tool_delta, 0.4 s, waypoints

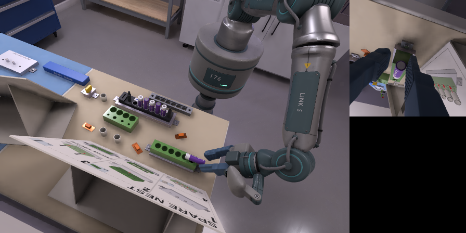R 177 553 235, -60 77 24, -36 1 -93, 30. Base. Camera 605, 11 79 61, 99 -14 0

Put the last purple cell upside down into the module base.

R500499510500500500482 B500500500
